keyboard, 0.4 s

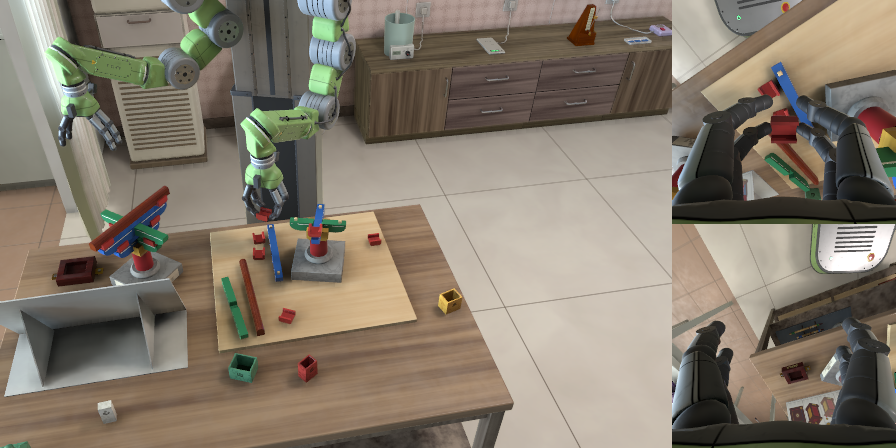R -685 921 1471, 0 100 0, 99 0 -15, 126, tips 18 -74 147, 18 74 147, -18 74 147, -18 -74 147. L -185 1025 1294, -1 100 0, 95 1 -32, 25, tips 19 21 146, 18 -20 146, -18 -22 147, -18 23 148. Base. Camera 1937, 0 64 77, 100 0 0

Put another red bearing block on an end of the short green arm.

L> d68 r56 s26 q5 middle 0 2 0 ring 0 -1 -1
